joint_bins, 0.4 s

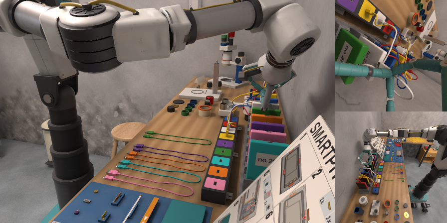R joints 78 28 -68 67 115 -73 -55, 703 -1 185, -5 76 -65, 8 65 75, 0, tips 0 -4 164, 6 1 168, -8 2 167. Torso joints 377. Base. Camera 611 -766 409, -23 90 -36, 97 25 -1

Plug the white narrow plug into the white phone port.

131 123 129 122 127 125 128 0 128 128 128 128 128 128 128 128 128 128 128 128 128
